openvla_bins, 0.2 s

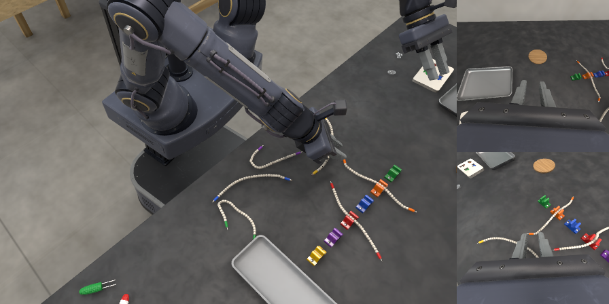R 255 -3 885, 69 35 64, 11 81 -57, 23. L 501 -191 911, 40 90 16, -85 43 -29, 27. Camera 793, -1 -57 -82

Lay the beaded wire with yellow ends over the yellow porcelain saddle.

124 129 128 129 110 103 53 128 128 128 128 128 128 61
